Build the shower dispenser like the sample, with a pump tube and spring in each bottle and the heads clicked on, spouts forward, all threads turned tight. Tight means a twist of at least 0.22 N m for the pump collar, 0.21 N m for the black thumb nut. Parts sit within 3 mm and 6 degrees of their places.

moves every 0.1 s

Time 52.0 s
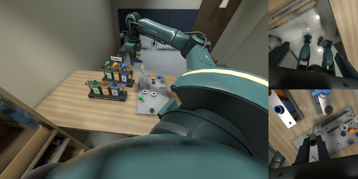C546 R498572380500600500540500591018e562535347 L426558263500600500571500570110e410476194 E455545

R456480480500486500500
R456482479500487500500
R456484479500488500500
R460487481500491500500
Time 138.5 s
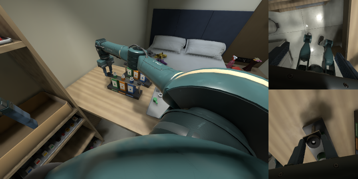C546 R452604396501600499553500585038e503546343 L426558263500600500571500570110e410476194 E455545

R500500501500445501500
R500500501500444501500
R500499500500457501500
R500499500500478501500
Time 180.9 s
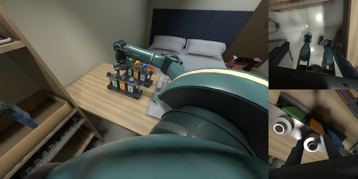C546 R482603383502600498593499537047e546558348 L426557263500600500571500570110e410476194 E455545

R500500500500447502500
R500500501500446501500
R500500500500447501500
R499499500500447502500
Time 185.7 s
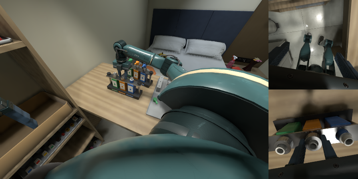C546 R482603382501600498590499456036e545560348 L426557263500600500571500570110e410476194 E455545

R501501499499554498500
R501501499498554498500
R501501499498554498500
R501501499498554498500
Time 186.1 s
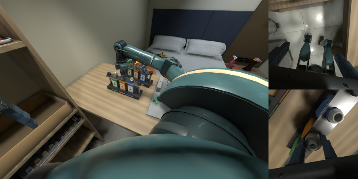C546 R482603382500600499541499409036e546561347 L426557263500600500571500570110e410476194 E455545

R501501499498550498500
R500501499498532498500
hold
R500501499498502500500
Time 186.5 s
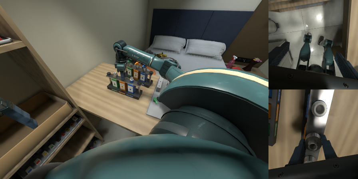C546 R482603382501600499495499400036e545563347 L426557263500600500571500570110e410476194 E455545

R500501499498500500500
R500501499498500500511
hold
hold
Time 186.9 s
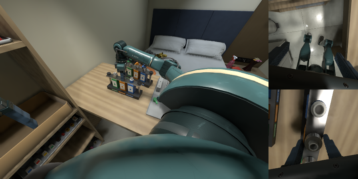C546 R482603382501600498494498400047e545563347 L426557263500600500571500570110e410476194 E455545

hold
R500499501500496500500
R500499500500478501500
R500500500500459501500
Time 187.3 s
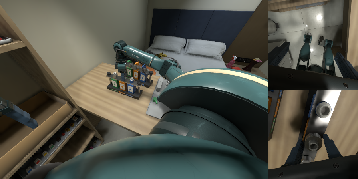C546 R482603382501600498516498401047e545562347 L426557263500600500571500570110e410476194 E455545

R500500500500450501500
R500499500500448502500
R500499500500447502500
R500500500500447501500
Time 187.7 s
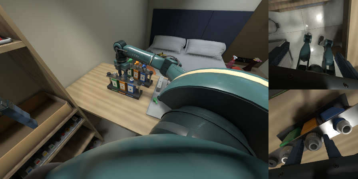C546 R482603382501600497573497432047e545560348 L426557263500600500571500570110e410476194 E455545

R500500501500447501500
R500500501500448502500
R501500500500447502500
R500500500500447502500
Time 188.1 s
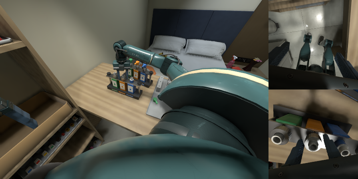C546 R482603382502600497599499513047e545559348 L426557263500600500571500570110e410476194 E455545

R499500500500447502500
R500500500500447502500
R500500500501448502500
R500500500501451501500
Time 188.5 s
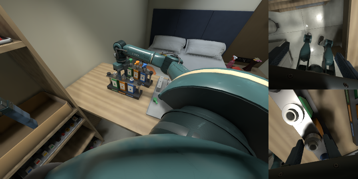C546 R482603382501600498569501573047e546557348 L426557263500600500571500570110e410476194 E455545

R500500500500469501500
hold
R501500500500498500500
hold
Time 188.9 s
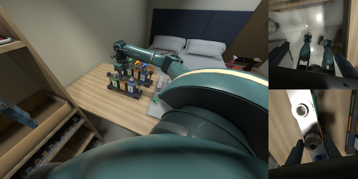C546 R482603382502600498546501589047e546557348 L426557263500600500571500570110e410476194 E455545

hold
R500500500500501500480
hold
hold
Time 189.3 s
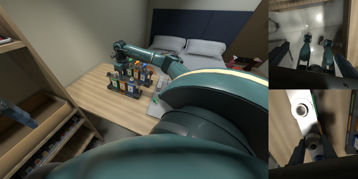C546 R482603382502600498546501589037e546557348 L426557263500600500571500570110e410476194 E455545

hold
R500500500500503500500
R500500500500519499500
R500501500500537499500
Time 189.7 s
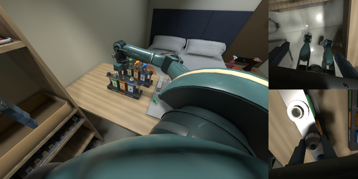C546 R482603382502600498562500578036e546557348 L426557263500600500571500570110e410476194 E455545

R500501500499546499500
R500501500499547499500
R501501500500547498500
R501501500500547498500
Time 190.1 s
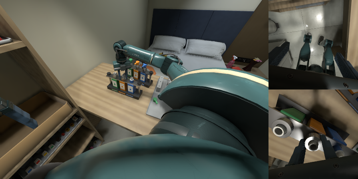C546 R482603382501600498598499521036e546558348 L426557263500600500571500570110e410476194 E455545

R501501500500547499500
R501501500500548498500
R501501500500547498500
R501501500500545498500
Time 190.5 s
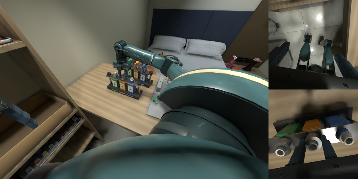C546 R482603382500600498592499461036e546560348 L426557263500600500571500570110e410476194 E455545

R501500500500528498500
hold
R501500500499504499500
hold
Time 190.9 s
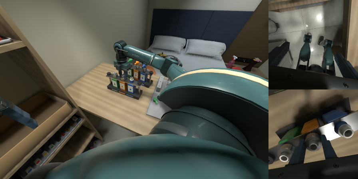C546 R482603382501600498580498440036e546560348 L426557263500600500571500570110e410476194 E455545

hold
R501500500500502499518
hold
hold
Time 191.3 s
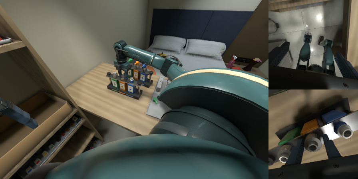C546 R482603382501600498579498439050e546560348 L426557263500600500571500570110e410476194 E455545

hold
hold
R500495500
R501489500500499500500
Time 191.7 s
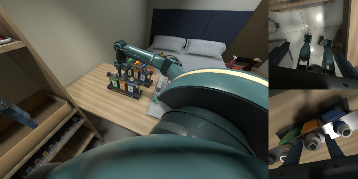C546 R482602382501600498579498439054e545560348 L426557263500600500571500570110e410476194 E455545

R507478500500497501500
R516471500500494500500
R531475501500491500500
R544485501500488500500
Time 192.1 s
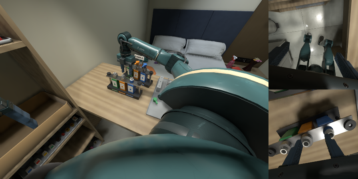C546 R492592382501600498585498447054e551556348 L426557263500600500571500570110e411476194 E455545

R553496502500486500500
R553502502501484501500
R553506501501482501500
R552508501500481500500
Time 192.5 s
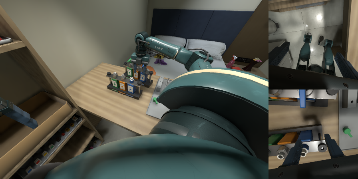C546 R514593383501600499595499470054e572550342 L426557263500600500571500570110e410476194 E455545

R551510502500481500500
R552511502501480500500
R552512501501479500500
R552513501500478500500
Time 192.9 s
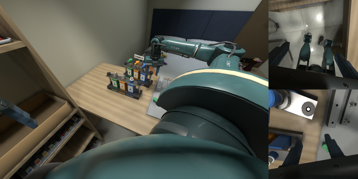C546 R537598383501600499600499500054e587540332 L426557263500600500571500570110e410476194 E455545

R551514502500478500500
R551515502501479500500
R551516501501479500500
R550516501501479500500
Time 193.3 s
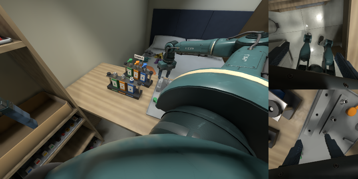C546 R558604383501600500595499531054e595529324 L426557263500600500571500570110e410476194 E455545

R550517502500479500500e509491487
R550517502500480500500
R550518501501481500500
R550519501501482500500
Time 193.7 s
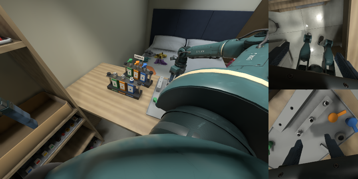C546 R580612383500600500583500556054e598526319 L426558263500600500571500570110e410476194 E455545

R548519501500484500500
R548519502500486499500
R543519501500488499500
R536518501500491500500
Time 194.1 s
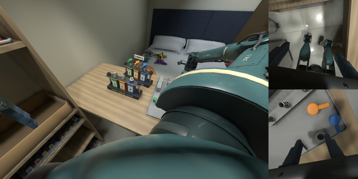C546 R599620384500600499570500571054e598527319 L426558263500600500571500570110e410476194 E455545

R523516501500495500500
R511512501
R503506500
hold
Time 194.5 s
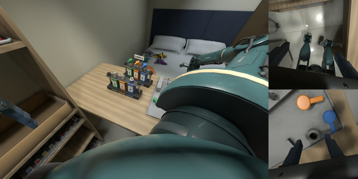C546 R604624384500600499568500573054e598530321 L426558263500600500571500570110e410476194 E455545

hold
R501508499501500500500
R502517499
R501521499
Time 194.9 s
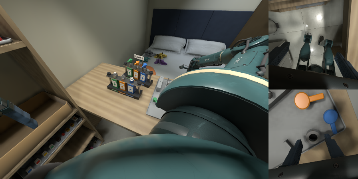C546 R604628384500600500568500573054e597531322 L426558263500600500571500570110e410476194 E455545

R500519500
R500515500
R500511500
hold
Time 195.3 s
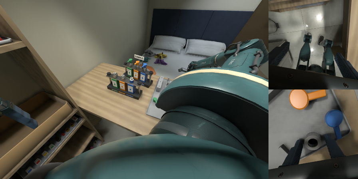C546 R604634383500600500568500573054e595534324 L426558263500600500571500570110e410476194 E455545

hold
hold
R500500500500500500479
hold
hold
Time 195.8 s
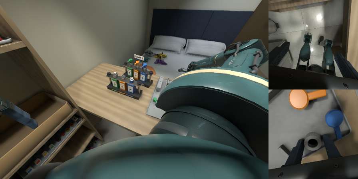C546 R605634383500600500568500573046e595535324 L426558263500600500571500570110e410476194 E455545

hold
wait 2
R499499500500500500496
R499495500
R497489500500498500500
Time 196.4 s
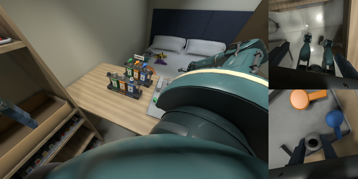C546 R604633383500600500568500573036e595534324 L426558263500600500571500570110e410476194 E455545

R484480499500491500500
R468473497500482500500
R457471496500474500500e508487487
R452472496500469500500
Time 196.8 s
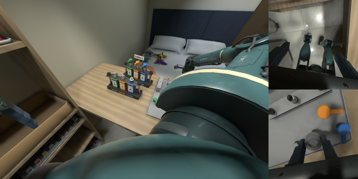C546 R593623383501600500549499587036e598529320 L426558264500600500571500570110e410476195 E455545

R451475496500466500500
R454478495500465500500
R455479496500464501500
R456480496500464501500
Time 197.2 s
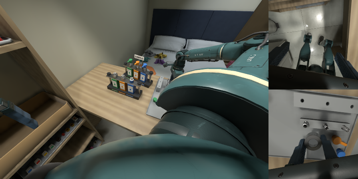C546 R575615381500600501506499600036e599527319 L426558263500600500571500570110e410476195 E455545

R458482496500464500500
R459482496500463500500
R459482497500463500500
R459483497500464500500
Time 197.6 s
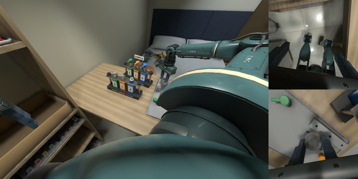C546 R557606380500600500453500588036e597530322 L426558263500600500571500570110e410476195 E455545

R458483496500464500500
R458483496500464500500
R458483496500463500500
R456483496500463501500
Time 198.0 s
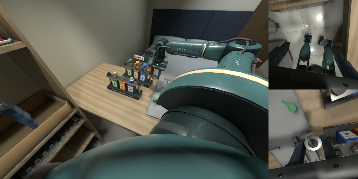C546 R537598378500600500411500545036e591536329 L426558263500600500571500570110e410476195 E455545

R453483496500463501500
R451482496501464500500
R449482495501466500500
R450482495500469500500e461517523
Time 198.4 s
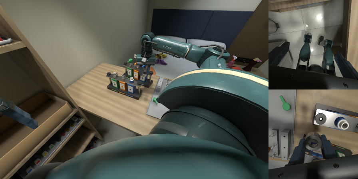C546 R516591377500600500400500494036e579546338 L426558263500600500571500570110e410476194 E455545

R453485496500475500500e461512520
R459489497500482500500e464508516
R473497497500490500500
R485503499
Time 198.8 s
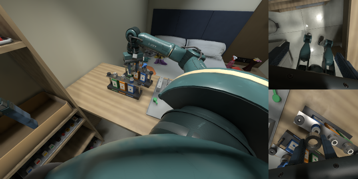C546 R499586376500600500406500466036e564549345 L426558264500600500571500570110e411476194 E455545

hold
hold
hold
R500500499
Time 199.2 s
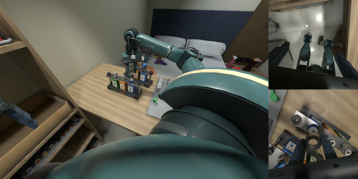C546 R498587376500600500406500466036e563550346 L426558263500600500571500570110e410476194 E455545

R500501499
R500507499
R500514499500500499500
R500520500
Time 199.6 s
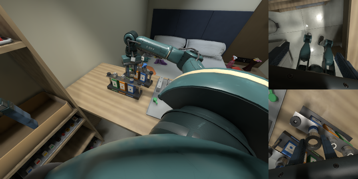C546 R497591375501600500406501466036e563551345 L426558263500600500571500570110e410476194 E455545

R499523500
R500522500
R500517500500498500500
R500511500500486500500
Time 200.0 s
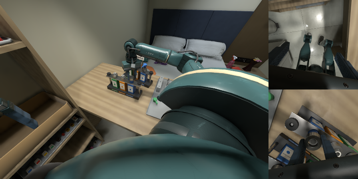C546 R497599375501600500407501463036e564553345 L426558263500600500571500570110e410476194 E455545

R499507499500474500500
R500504499500467500500
R500504500500468500500
R500504500500480500500
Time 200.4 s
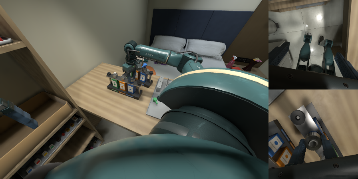C546 R497601375501600499432500427036e564553345 L426558263500600500571500570110e410476194 E455545

R500505500500497500500
R500504500500521500500
R500504501500542500500
R501504501499553500500
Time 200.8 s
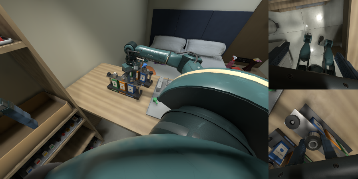C546 R497602375501600500410501456036e564554345 L426558264500600500571500570110e410476195 E455545

R501504501499555500500
R501504500500556500500
R501504500500555499500
R501503500499555499500
